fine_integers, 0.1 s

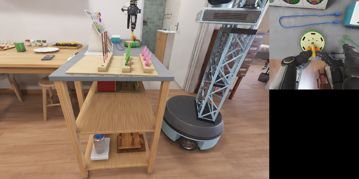R 696 8 1010, 4 -5 -100, 44 -90 6, 7, tips 0 -17 175, 30 100 175, 0 13 178, -30 98 176. Base. Camera 262 1193 1072, 27 -83 -48, -94 -33 5
69594,810,100989,30012,7001,346,667,0,-1685,17540,3034,9998,17461,0,1311,17774,-3034,9769,17574,0,0,0

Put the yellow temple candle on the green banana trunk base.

69538,875,100276,29934,6972,556,0,0,-615,17123,3034,9986,17469,0,-369,17057,-3034,9870,17474,14,1,-1
